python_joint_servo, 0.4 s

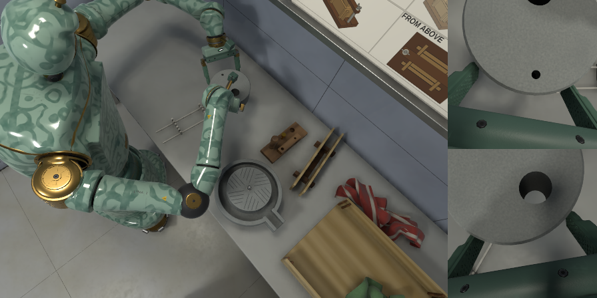R joints 88 18 -74 95 -132 86 -18, 543 49 161, 19 46 -87, 92 -39 0, 110. L joints 97 51 -85 99 -99 77 -54, 554 172 164, 11 -50 -86, -97 -22 0, 110. Torso joints 239. Base. Camera 445 -471 982, 7 39 -92, 99 -15 2
right.servo_j([1.531, 0.311, -1.290, 1.657, -2.300, 1.505, -0.319])
right.gripper.move(0.110)
left.servo_j([1.696, 0.899, -1.485, 1.734, -1.724, 1.340, -0.949])
left.gripper.move(0.110)
torso.move(0.239)
base.move(0.000, 0.000, 0.000)

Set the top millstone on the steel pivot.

right.servo_j([1.570, 0.334, -1.250, 1.802, -2.297, 1.543, -0.234])
right.gripper.move(0.105)
left.servo_j([1.734, 0.951, -1.439, 1.887, -1.691, 1.368, -0.892])
left.gripper.move(0.105)
